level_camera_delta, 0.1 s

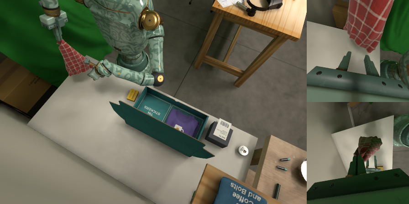R -462 695 645, -16 94 -29, 45 33 83, 2. L -354 912 585, -63 70 34, 47 0 88, 40. Base. Camera 1864, 2 92 39, 100 -2 0

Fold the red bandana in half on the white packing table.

R500500500500500500499 L503500499501500501500 B500500500
